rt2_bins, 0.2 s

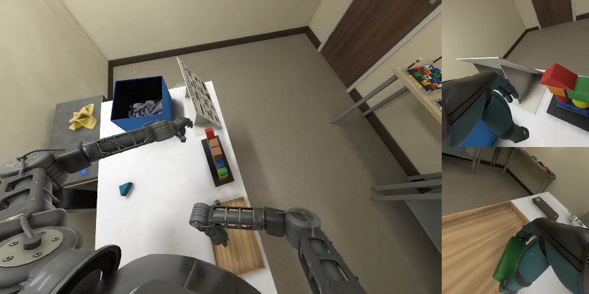R 101 -11 84, 0 0 -100, -61 -79 0, 79, tips 15 0 125, 23 94 126, 6 94 125, -10 41 58. L 507 298 193, 1 -2 -100, -100 0 -1, 60, tips 15 -9 124, 24 -84 126, 6 -84 126, -10 -40 66. Base. Head 17 69. Camera 214 17 903, 35 11 -93, 30 -95 0

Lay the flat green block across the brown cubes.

0 142 133 137 128 128 156 82 128 128 128 128 128 128 128 128 128 128 128 128 128 128 128 128 128 128 96 128 128 128 128 128 128 128 128 128 128 128 128 128 128 128 128 128
